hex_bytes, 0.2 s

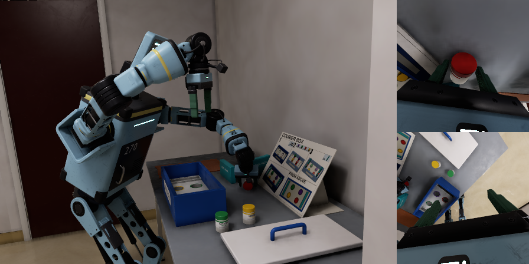R 4 122 991, 0 100 0, -37 0 -93, 110. L 216 566 1472, 12 86 50, -97 0 24, 64. Base. Camera 591, -1 19 98, 100 6 0

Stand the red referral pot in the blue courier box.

8008008008008008000008267F87F77F16288066BB800800800
